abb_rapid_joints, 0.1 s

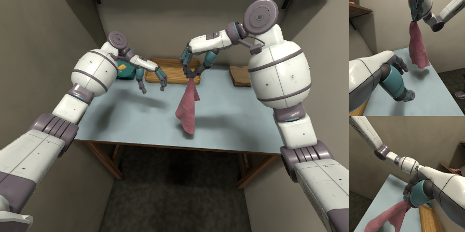R joints 54 23 -23 108 81 -93 -30, 613 -21 1178, 2 26 -97, 9 96 26, 0, tips 22 54 150, 30 68 152, 6 68 152. L joints 58 27 -30 71 90 -97 -49, 713 157 1008, -31 -18 -93, -17 98 -14, 70, tips 22 -13 153, 30 -103 155, 6 -103 155. Torso joints 554. Base. Camera 124 6 1529, 63 5 -78, 8 -100 0
T_ROB_R: MoveAbsJ [54.0,22.5,-22.5,107.5,81.2,-92.5,-30.0], vmax, fine, tool0;
T_ROB_R: g_MoveTo 0.0;
T_ROB_R: Set_thumb [22.3,54.4,150.1];
T_ROB_R: Set_index [29.6,67.8,152.5];
T_ROB_R: Set_middle [5.9,67.7,152.5];
T_ROB_L: MoveAbsJ [58.4,27.0,-30.3,70.6,90.1,-96.6,-48.6], vmax, fine, tool0;
T_ROB_L: g_MoveTo 69.5;
T_ROB_L: Set_thumb [21.7,-12.8,153.4];
T_ROB_L: Set_index [30.1,-102.7,154.7];
T_ROB_L: Set_middle [5.6,-102.8,154.7];
Set_torso [554.1];
Set_base [0.0,0.0,0.0];

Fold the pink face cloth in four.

T_ROB_R: Set_thumb [23.4,64.7,145.5];
T_ROB_R: Set_index [29.7,60.5,149.5];
T_ROB_R: Set_middle [6.5,64.8,151.6];
T_ROB_L: MoveAbsJ [58.8,26.7,-30.4,69.9,90.1,-96.8,-48.8], vmax, fine, tool0;
T_ROB_L: g_MoveTo 70.1;
T_ROB_L: Set_thumb [21.8,-12.5,153.4];
T_ROB_L: Set_index [30.1,-103.0,154.7];
T_ROB_L: Set_middle [5.6,-103.0,154.7];
Set_base [0.1,0.0,0.0];
